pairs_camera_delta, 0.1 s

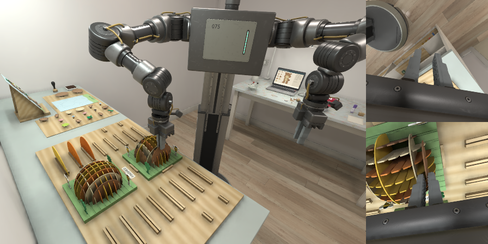R -93 100 799, -5 86 50, 72 38 -58, 7. L 421 58 682, -5 86 50, -12 49 -86, 22. Base. Camera 613, 5 -86 -50

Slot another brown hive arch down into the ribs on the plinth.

R: position x=+2 y=-9 z=-6 rotation rx=+0.0 ry=-0.1 rz=+0.0 grip=+2 | L: position x=+0 y=+0 z=+0 | base forward=+0 left=+0 turn_left=+0.0
